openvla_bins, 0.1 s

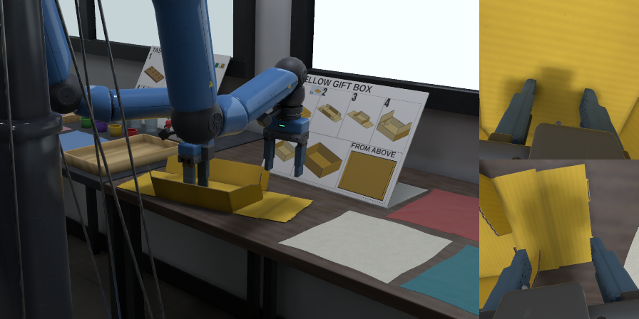R 104 19 1495, -4 95 31, 87 19 -46, 67. L -110 69 1634, -1 96 29, -49 25 -83, 50. Base. Camera 553, 1 -96 -29

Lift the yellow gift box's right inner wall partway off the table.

128 128 128 128 128 128 181 128 128 128 128 128 128 137 128 128 128
